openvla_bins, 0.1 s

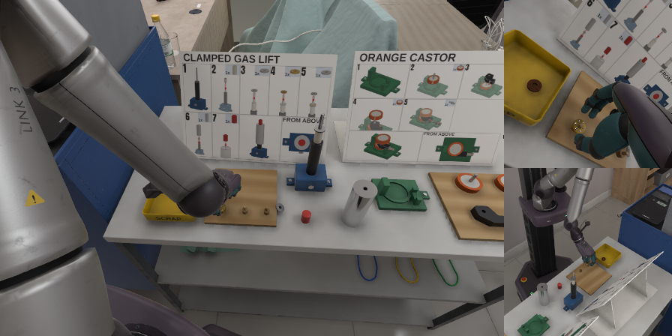R -79 84 655, 4 64 77, 7 -77 64, 33, tips 15 22 124, 24 71 125, 6 71 125, -10 40 66, -21 39 59. Camera 594, -3 -66 -75

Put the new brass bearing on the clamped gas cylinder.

128 130 131 128 128 128 81 128 132 127 128 126 128 127 126 128 128 128 128 128 128 128
